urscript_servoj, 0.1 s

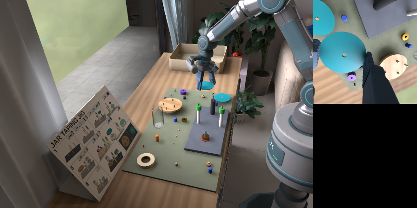R joints 44 30 105 15 42 5, 450 -353 121, 16 8 -98, 86 48 18, 85. Torso joints 228. Base. Camera 677 840 856, 1 -82 -57, -100 4 -8
servoj([0.7765, 0.5253, 1.8374, 0.2623, 0.7342, 0.0915])
rq_move(14)
set_torso([0.228])
set_base([0.000, 0.000, 0.0000])

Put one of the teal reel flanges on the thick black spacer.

servoj([0.7181, 0.4211, 1.9232, 0.2572, 0.7496, 0.1552])
rq_move(32)
set_base([0.000, 0.000, -0.0003])
